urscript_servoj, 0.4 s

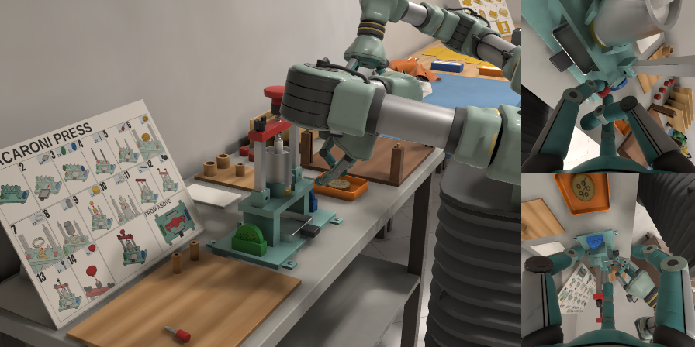R joints 101 55 -78 108 -97 102 72, 457 -198 229, 6 44 -90, -69 67 28, 77, tips 0 -47 147, 40 23 146, -40 23 146. L joints 101 12 -99 125 94 -110 -36, 472 -18 123, 61 -7 -79, 79 -9 61, 24, tips 0 -28 102, 14 -7 150, -13 -8 150. Torso joints 277. Base. Camera 102 1189 620, 36 -86 -37, -92 -39 0
servoj([1.7597, 0.9654, -1.3547, 1.8897, -1.6961, 1.7761, 1.2603]) # right
rq_move(117) # right
set_thumb([0.000, -0.047, 0.147]) # right
set_index([0.040, 0.023, 0.146]) # right
set_middle([-0.040, 0.023, 0.146]) # right
servoj([1.7581, 0.2128, -1.7266, 2.1876, 1.6378, -1.9125, -0.6232]) # left
rq_move(213) # left
set_thumb([0.000, -0.028, 0.102]) # left
set_index([0.014, -0.007, 0.150]) # left
set_middle([-0.013, -0.008, 0.150]) # left
set_torso([0.277])
set_base([0.000, 0.000, 0.0000])

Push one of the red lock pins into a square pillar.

rq_move(116) # right
set_index([0.041, 0.024, 0.146]) # right
set_middle([-0.040, 0.024, 0.146]) # right
servoj([1.7533, 0.2013, -1.7438, 2.1647, 1.5970, -1.9262, -0.6027]) # left
rq_move(240) # left
set_thumb([0.000, -0.029, 0.102]) # left
set_index([0.007, -0.006, 0.148]) # left
set_middle([-0.005, -0.007, 0.147]) # left
set_base([0.000, 0.000, 0.0002])
